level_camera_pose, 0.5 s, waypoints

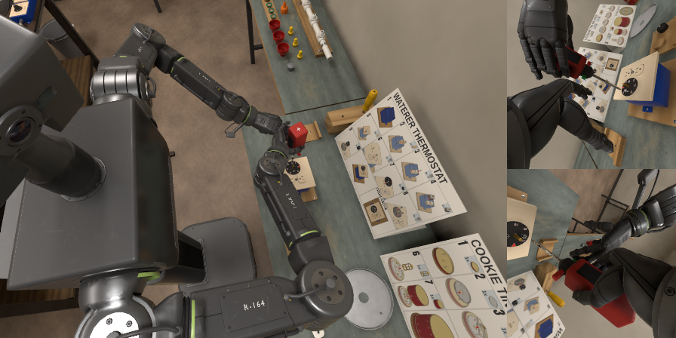R 93 693 396, 81 39 43, -53 20 83, 35, tips 21 13 104, 18 62 106, 2 59 107, -10 56 102, -24 83 88. L 39 772 461, 43 89 15, -82 32 47, 81, tips 13 11 103, 20 -89 104, 5 -89 105, -8 -34 56, -18 -33 50. Base. Camera 953, -5 92 40, 100 6 0
R523673349581539543447520583035t500500500i500500500m500500500r500500500l500500500 L510693365543589515418532547081t500500500i500500500m500500500r500500500l500500500 B500500500

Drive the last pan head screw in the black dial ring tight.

R523674349581540543447520582020t495525493i500488498m500490497r500496499
